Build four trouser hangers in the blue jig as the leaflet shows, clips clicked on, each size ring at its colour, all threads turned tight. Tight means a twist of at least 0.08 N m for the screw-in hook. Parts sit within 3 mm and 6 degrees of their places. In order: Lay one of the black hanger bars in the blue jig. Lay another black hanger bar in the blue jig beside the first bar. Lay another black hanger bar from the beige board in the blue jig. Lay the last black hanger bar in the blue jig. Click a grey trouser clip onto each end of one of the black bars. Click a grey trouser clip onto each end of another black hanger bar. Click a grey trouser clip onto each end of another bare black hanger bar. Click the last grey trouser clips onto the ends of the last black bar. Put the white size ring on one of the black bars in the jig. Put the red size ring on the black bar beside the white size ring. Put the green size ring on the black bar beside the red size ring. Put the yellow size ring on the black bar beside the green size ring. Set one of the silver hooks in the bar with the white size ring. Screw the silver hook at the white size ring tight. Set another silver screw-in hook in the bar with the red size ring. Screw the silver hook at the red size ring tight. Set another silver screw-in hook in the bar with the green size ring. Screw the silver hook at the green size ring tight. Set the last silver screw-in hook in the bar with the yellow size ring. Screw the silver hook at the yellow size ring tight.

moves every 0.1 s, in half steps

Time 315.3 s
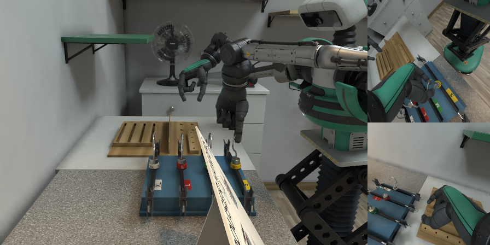C518 R507555490501588453400499497020t515523624i515571625m506543574r490540566l479539559e561552585 L534569436496594465483465408004t515467624i516440625m507456568r490459561l479460555e586514369

L509500498502628498500t500501501m500500503r500500502e468502518
L507498495502620498500t500501500r500500502l500500502e470500519
L505500497502578500500i500499500
Lm500500501r500500501
hold
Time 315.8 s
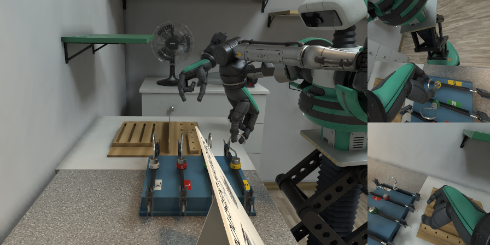C518 R507555490501588453400499497020t515523624i515571625m506543574r490540566l479539559e561552585 L534569436476594477428467439007t516469624i515438625m507456571r490459563l478460557e581514372

L500498500500500500500t499500500
Lt499498500i500502500
Lt499497500i500503500m500500499r500500499l501500499
L500498502498492500500m500500498r500500498
L497490504498450500500l501500498
L495482505498404500500t499499499i500500499l500500499e523492488
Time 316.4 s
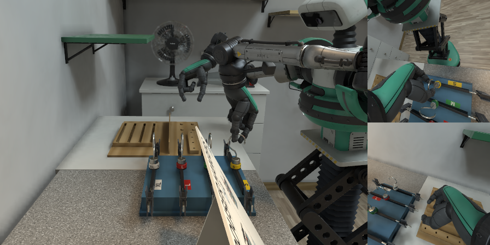C518 R507555490501588453400499497020t515523624i515571625m506543574r490540566l479539559e561552585 L534569436477594476431467435004t516467624i516440625m507456570r490459562l479460556e581514372

L493474503498378502500t499502500i500498500m500500501r500500501l500500501e531488485
L493472503498374502500t499506500i499494500m500500502r500500502e535486484
L494474501498374502500t499508501i499492501l500501503e531490487
L492476499498374502500m499500502r500500502e531490487
L492484497498374500500m499500502r500500502l500500502e528488489
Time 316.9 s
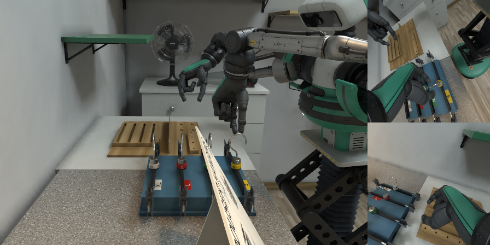C518 R507555491501588453400499497020t515523624i515571625m506543574r490540566l479539559e561552585 L533562436514593467533464413014t514473624i515433625m507456572r490459564l478461558e589511368

L493488495500372502500m500500502r500500502e523488494
L495494495498372502500t501501500m500500502e517486497
L497498493498374502500r500501501
L499498494498374502500e502476509
L499498494498374502500
